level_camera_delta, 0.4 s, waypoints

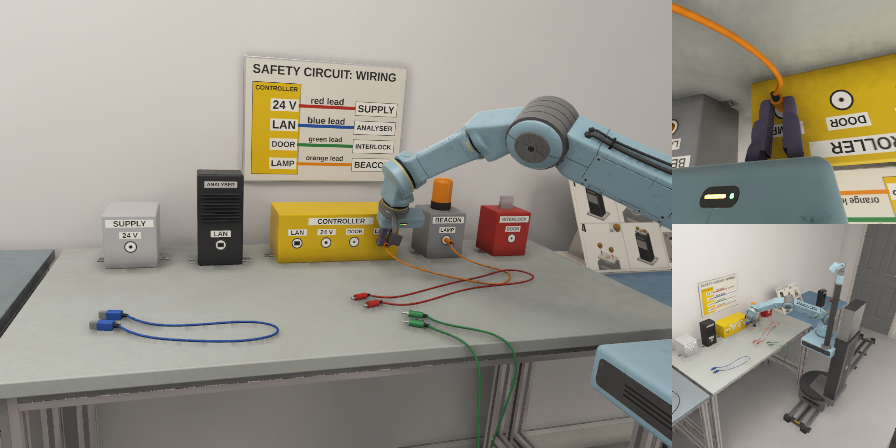R 134 347 1204, -12 90 42, -97 0 -26, 11. Base. Camera 1230, 1 25 97, 100 -6 0

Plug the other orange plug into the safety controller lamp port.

R498500507501500500489 B500500500
